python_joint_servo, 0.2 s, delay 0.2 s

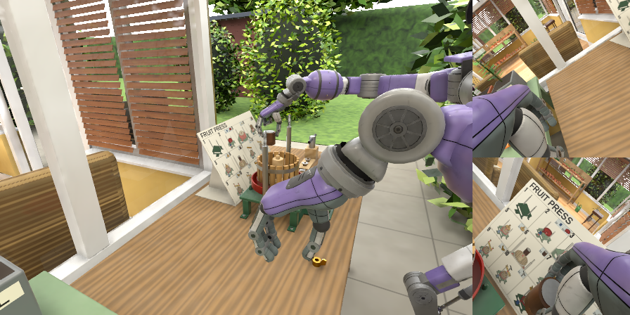R joints 110 54 -75 72 74 -58 14, 665 -354 208, -1 0 -100, 100 7 -1, 42, tips 15 16 125, 24 72 125, 6 73 125, -10 43 56. L joints 105 79 -65 98 83 -64 9, 540 397 262, 0 0 -100, -98 18 0, 32, tips 15 -23 124, 21 -70 125, 4 -70 125, -13 -71 122. Torso joints 374. Base. Camera 533 717 529, 23 -90 -37, -97 -24 -4
right.servo_j([1.921, 0.948, -1.310, 1.251, 1.292, -1.018, 0.247])
right.gripper.move(0.042)
right.move_thumb(0.015, 0.016, 0.125)
right.move_index(0.024, 0.072, 0.125)
right.move_middle(0.006, 0.073, 0.125)
right.move_ring(-0.010, 0.043, 0.056)
left.servo_j([1.837, 1.380, -1.134, 1.718, 1.450, -1.111, 0.161])
left.gripper.move(0.032)
left.move_thumb(0.015, -0.023, 0.124)
left.move_index(0.021, -0.070, 0.125)
left.move_middle(0.004, -0.070, 0.125)
left.move_ring(-0.013, -0.071, 0.122)
torso.move(0.374)
base.move(0.000, 0.000, 0.000)

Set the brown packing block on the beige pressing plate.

right.servo_j([2.027, 0.858, -1.375, 1.521, 1.014, -1.295, 0.910])
right.gripper.move(0.027)
right.move_thumb(0.015, 0.028, 0.122)
right.move_index(0.023, 0.066, 0.124)
right.move_middle(0.006, 0.066, 0.123)
right.move_ring(-0.010, 0.042, 0.057)
left.servo_j([1.837, 1.380, -1.133, 1.717, 1.451, -1.111, 0.160])
left.move_middle(0.003, -0.070, 0.125)
left.move_ring(-0.012, -0.072, 0.122)
